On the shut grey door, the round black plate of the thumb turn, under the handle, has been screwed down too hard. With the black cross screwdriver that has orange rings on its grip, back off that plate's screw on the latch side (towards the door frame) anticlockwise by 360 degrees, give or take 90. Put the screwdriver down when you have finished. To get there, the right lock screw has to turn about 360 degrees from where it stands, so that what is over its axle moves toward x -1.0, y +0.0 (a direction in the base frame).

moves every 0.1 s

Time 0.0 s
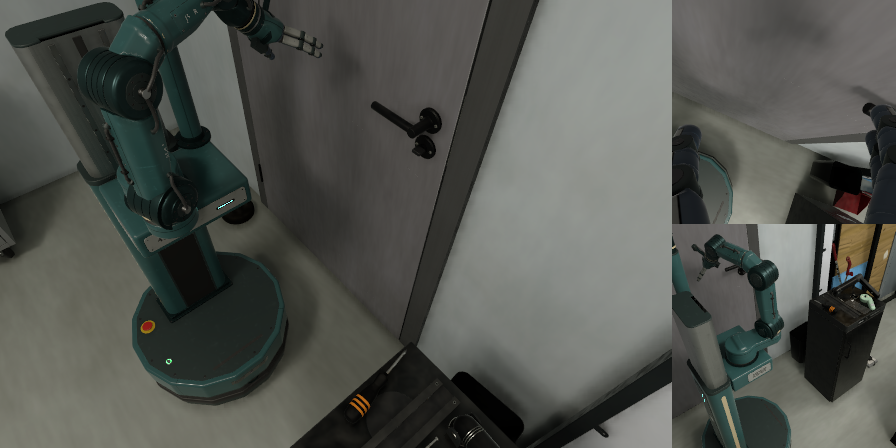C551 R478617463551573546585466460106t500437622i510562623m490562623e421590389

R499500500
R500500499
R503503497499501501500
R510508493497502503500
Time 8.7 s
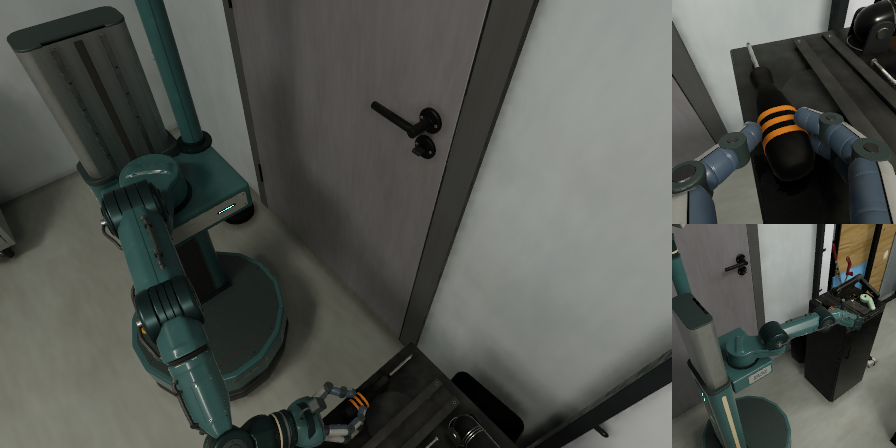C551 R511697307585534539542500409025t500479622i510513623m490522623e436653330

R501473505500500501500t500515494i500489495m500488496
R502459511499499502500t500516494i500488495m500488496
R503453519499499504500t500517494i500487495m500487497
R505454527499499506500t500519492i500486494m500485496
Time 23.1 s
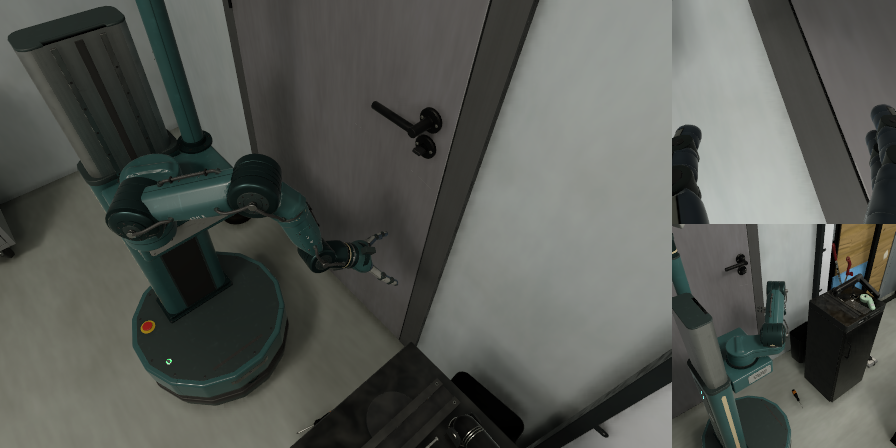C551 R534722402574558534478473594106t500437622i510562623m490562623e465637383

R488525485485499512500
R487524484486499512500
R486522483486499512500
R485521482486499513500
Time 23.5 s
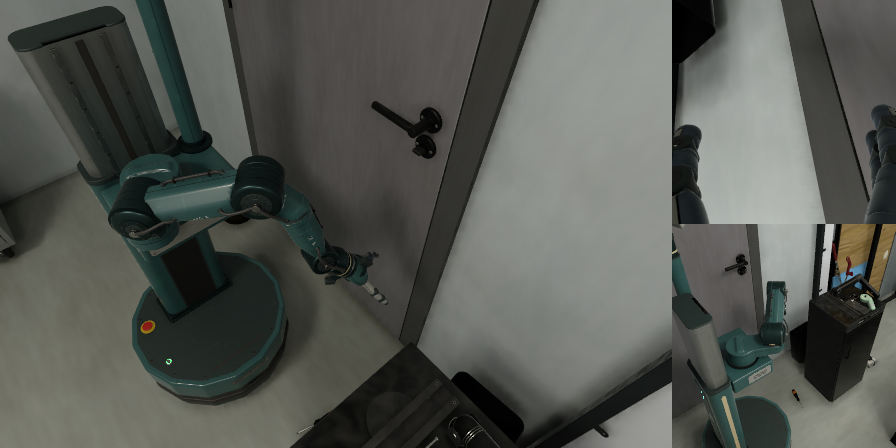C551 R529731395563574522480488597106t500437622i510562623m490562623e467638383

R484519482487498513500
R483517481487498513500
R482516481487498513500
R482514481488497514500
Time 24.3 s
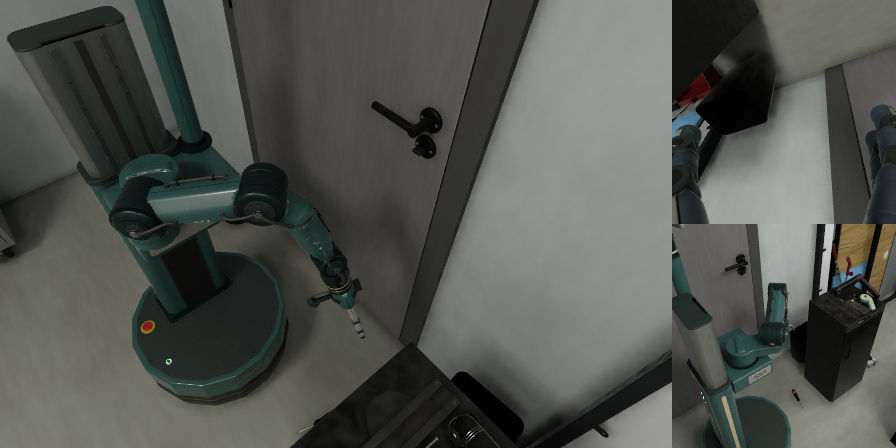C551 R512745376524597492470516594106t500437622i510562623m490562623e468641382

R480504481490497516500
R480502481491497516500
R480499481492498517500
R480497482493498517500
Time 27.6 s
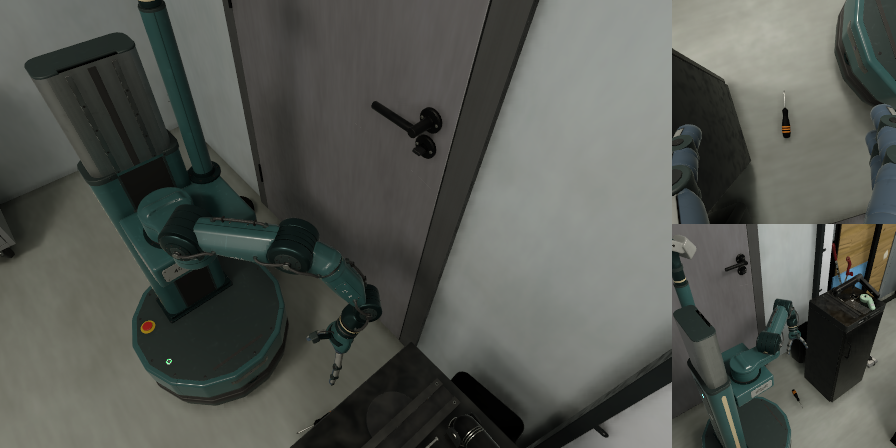C551 R494765356455587479457500590106t500437622i510562623m490562623e480673376

R499517500e500519501
R499520500e500522501
R499522500e500524500
R499522500e501524501
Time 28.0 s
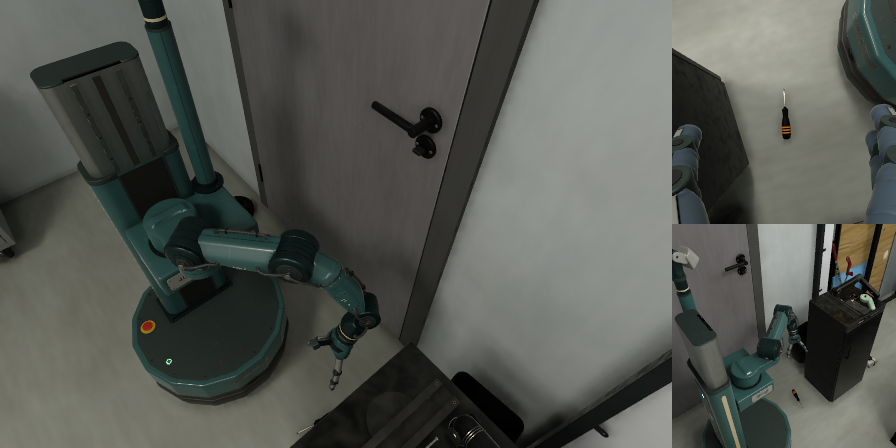C551 R494773356455587479457500590106t500437622i510562623m490562623e480682376

R499522500e501523501
R499522501e501524501
R499522500e500524500
R499521500e500523500
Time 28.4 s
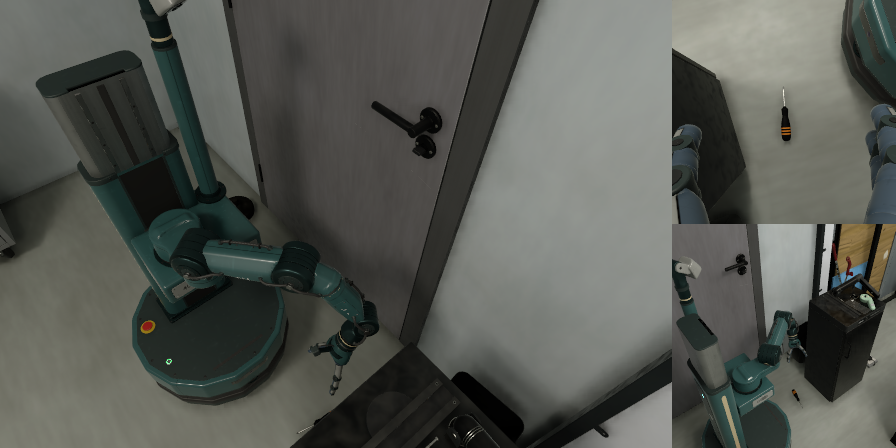C551 R494783356455587479457500590106t500437622i510562623m490562623e480692377

R499521500e500523500
R499522500e501524500
R499521500e501523500
R500521500e501523501
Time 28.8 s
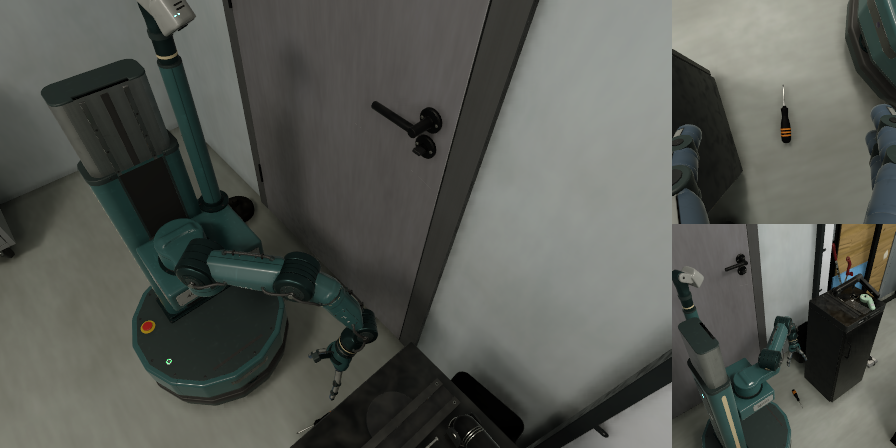C551 R494794356455587479457500590106t500437622i510562623m490562623e480702376

R500522500e500523501
R499522500e500524500
R499521500e500523500
R499521500e500523501
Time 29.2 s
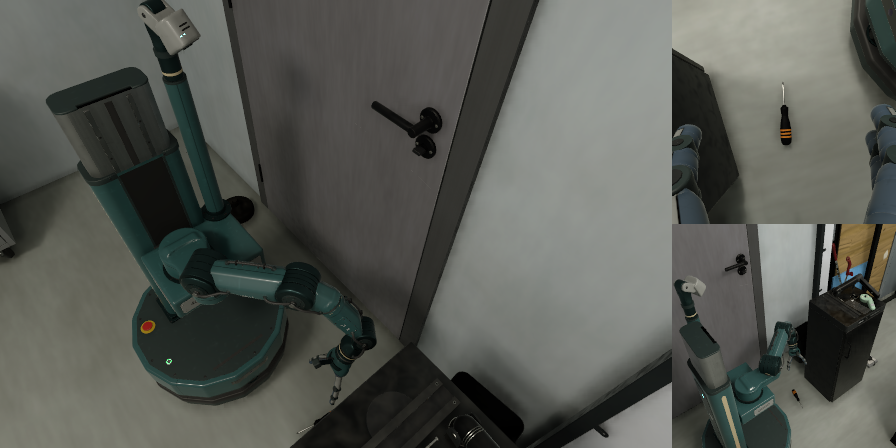C551 R494804356455587479457500590106t500437622i510562623m490562623e480712376

R499521501e500523501
R499521500e500523501
R500522500e501524500
R500520500e501522500
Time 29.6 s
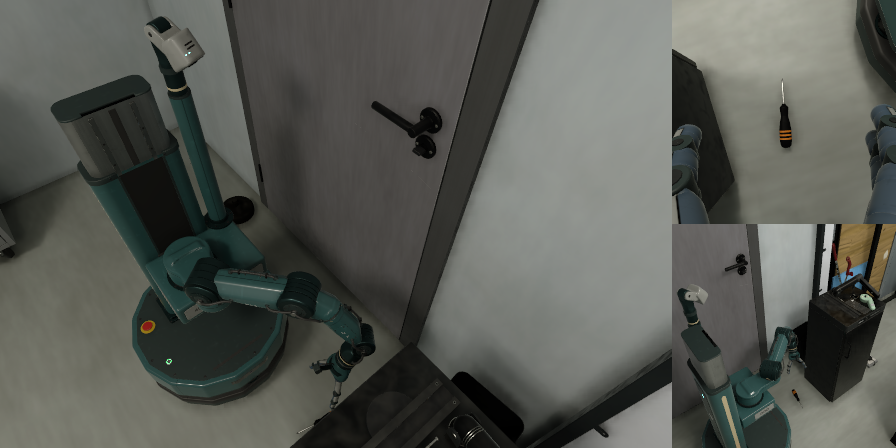C551 R494812356455587479457500590106t500437622i510562623m490562623e480721376

R499517500e500519501
R499518500e500519500
R500517500e500518501
R500519500e501520501
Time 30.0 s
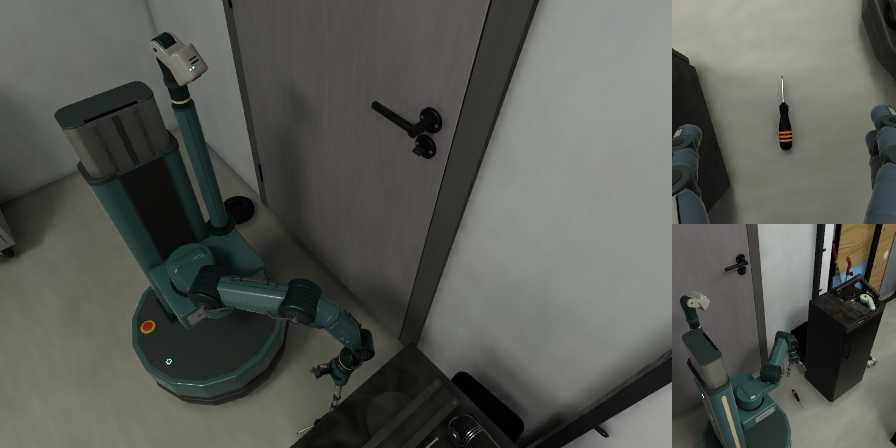C551 R494821356455587479457500590106t500437622i510562623m490562623e480729377

R499521500e500523500
R499521500e500523500
R499519500e500522500
R500517501e499519501
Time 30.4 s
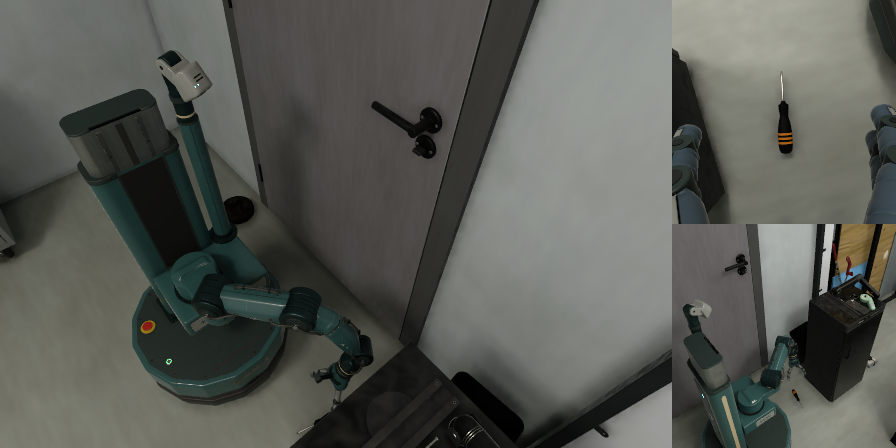C551 R494831356455587479457500590106t500437622i510562623m490562623e480739376

R500513500e499516500
R499509500e500511500
R499507500e501508500
hold
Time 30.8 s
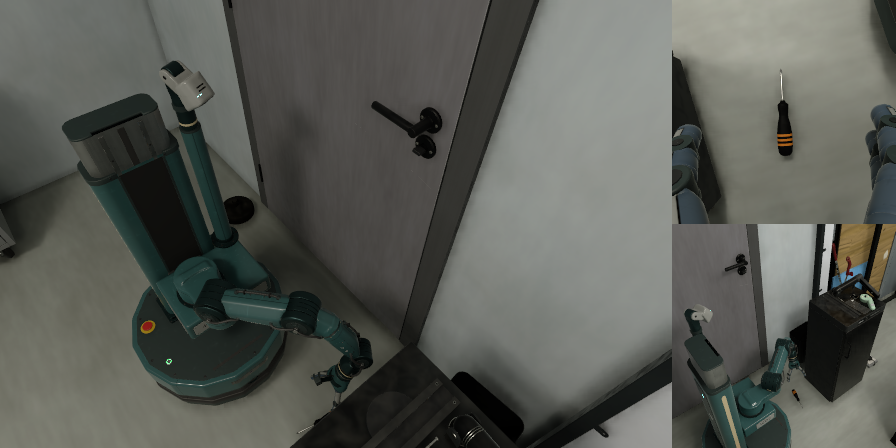C551 R494835356455587479457500590106t500437622i510562623m490562623e480744377

hold
hold
hold
R500502500
R500506500e500508500
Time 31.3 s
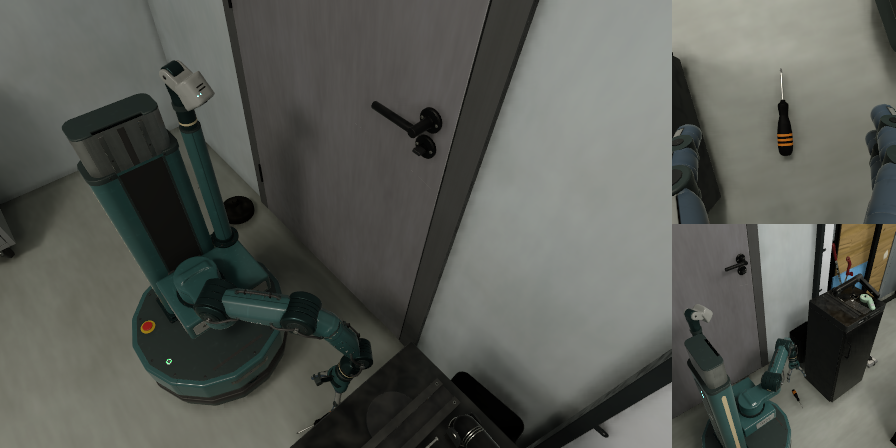C551 R494835356455587479457500590106t500437622i510562623m490562623e480744377

R499512500e500514500
R499519500e500520500
R500524500e501525500
R500525500e501526500
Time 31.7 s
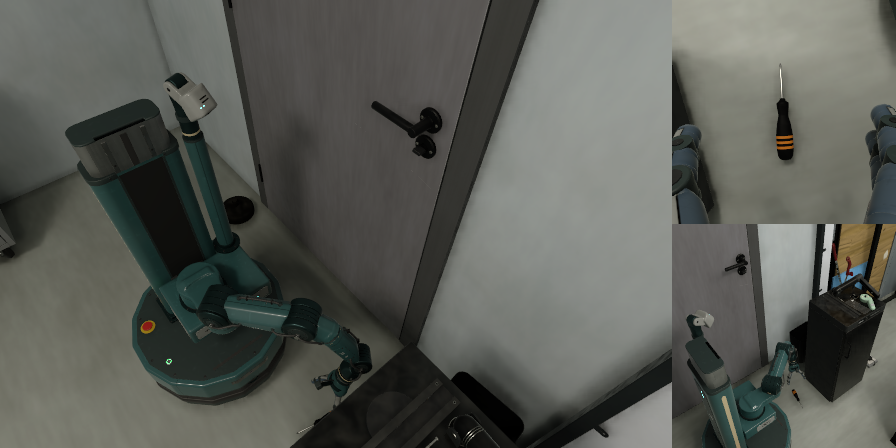C551 R494845356455587479457500590106t500437622i510562623m490562623e480752376

R499522500e501523501
R499521500e501522501
R500521500e500522501
R500521500e500523500
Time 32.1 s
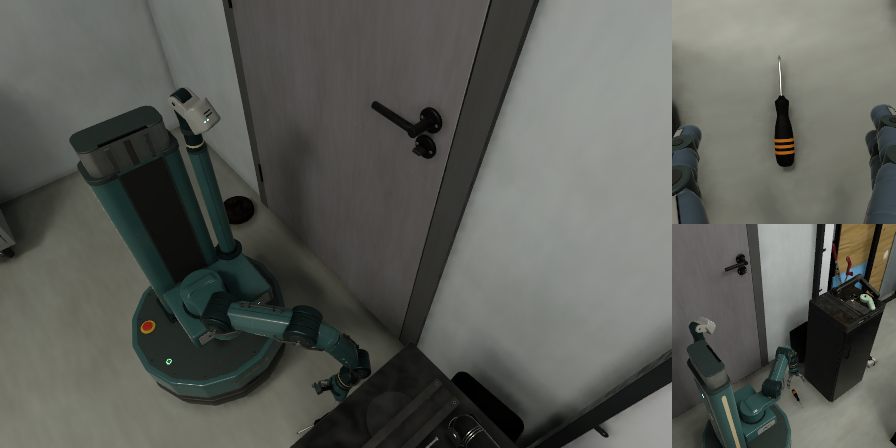C551 R494854356455587479457500590106t500437622i510562623m490562623e481762377

R500521500e500523500
R499520500e500522500
R499520500e500522500
R500521500e500523501
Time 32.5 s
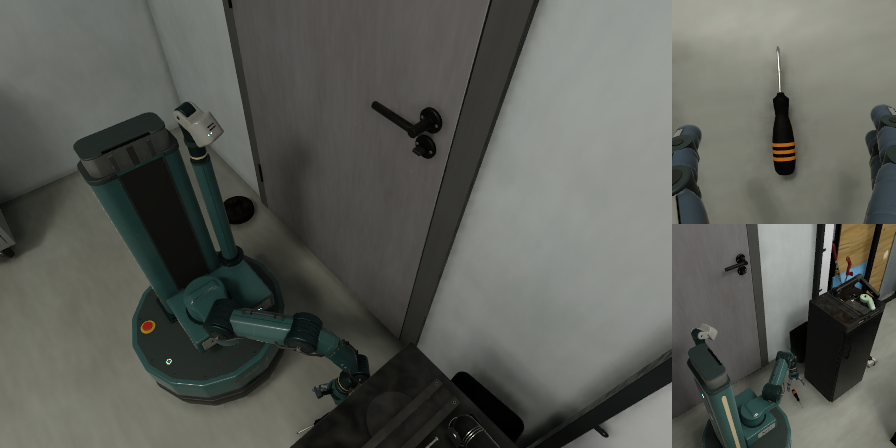C551 R494864356455587479457500590106t500437622i510562623m490562623e480772376

R500520501e500522501
R500516501e499519501
R500510500
hold
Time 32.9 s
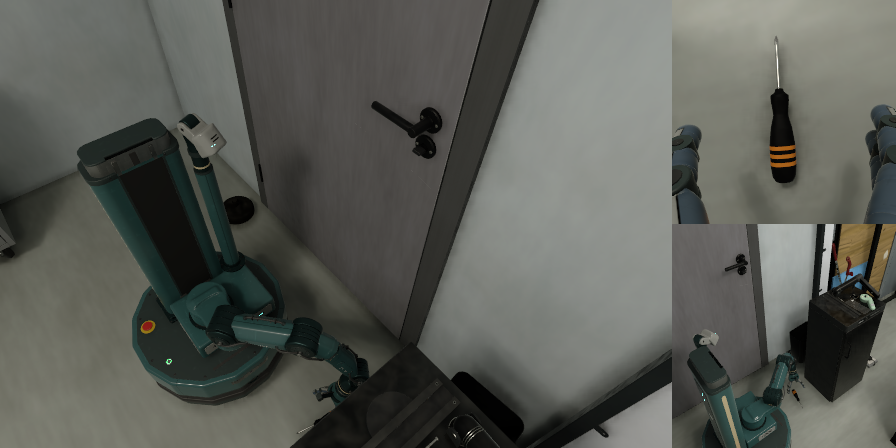C551 R494870356455587479457500590106t500437622i510562623m490562623e480779377

hold
hold
hold
R502503501t500506500i500494500m500494500
R504506502t500512500i500488500m500488500
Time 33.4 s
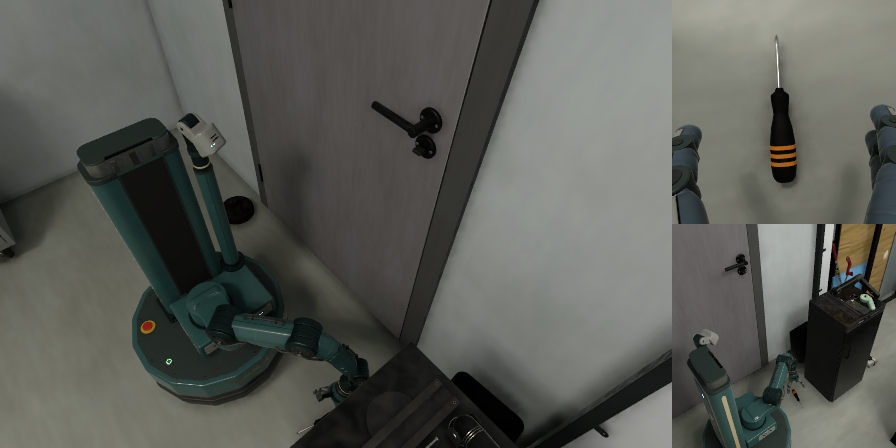C551 R494870356455587479457500590106t500438622i510561624m490561624e480780377

R506509502t500512500i500489500
R507510502t500510499i500490499m500490499
R507512503t500507499i500490499m500490499
R507512503500499500500t500506500i500489500m500489500
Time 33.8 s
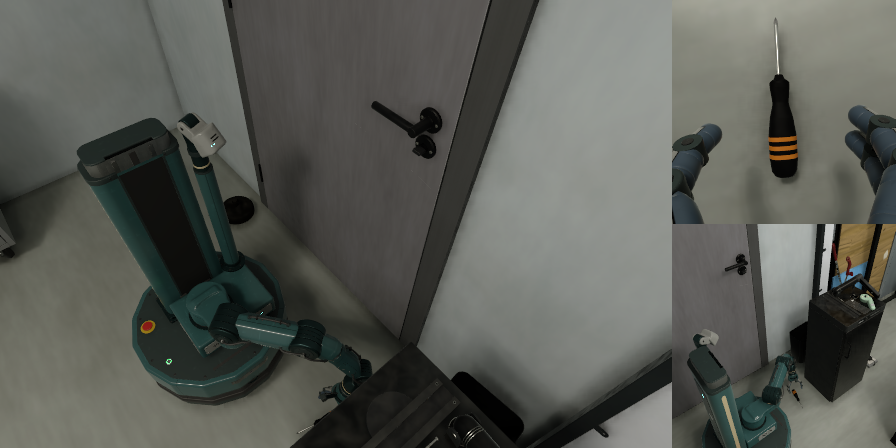C551 R497875357455586479457500590080t500452622i510546623m490547623e483786378

R507512502t500505500i500488500m500488500
R506512502t500506500i500488500m500488500
R505513502t500507500i500495500m500495500
R504513502500499499500t500508500i500495500m500495500
